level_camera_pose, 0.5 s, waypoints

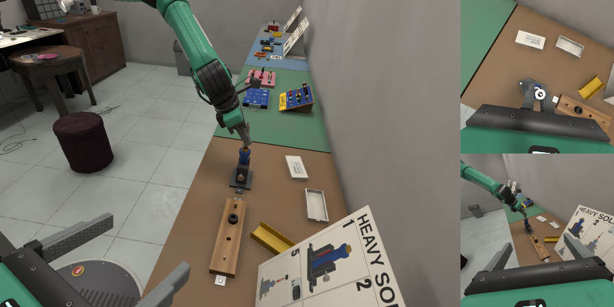R -90 248 144, 51 30 81, 85 -5 -52, 110. L 70 397 590, 48 88 5, 9 0 -100, 12. Camera 564, 3 61 79, 100 -5 0
R478562286551530581585495448110 L518599397548588505509500400012

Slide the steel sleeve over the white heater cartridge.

L517602397548588505509500400000
